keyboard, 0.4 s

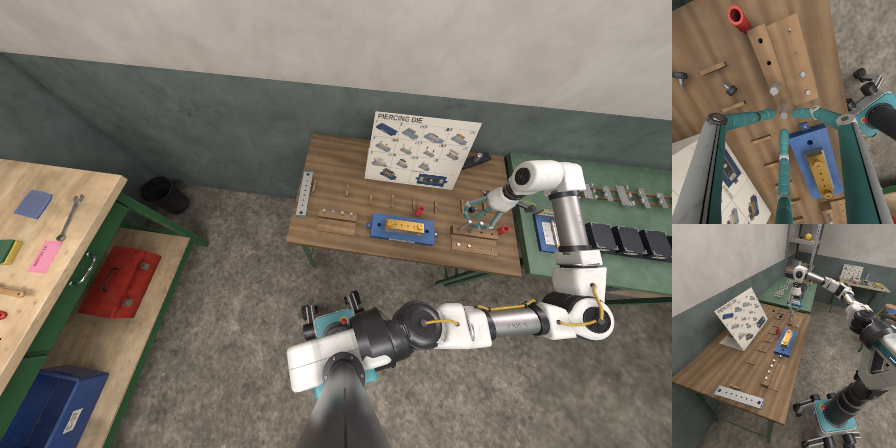R 527 800 342, -1 100 -1, -86 -1 -52, 30, tips 0 -22 199, 18 10 199, -19 11 199. Base. Camera 939, -1 93 37, 100 1 0

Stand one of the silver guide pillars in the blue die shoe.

> f12
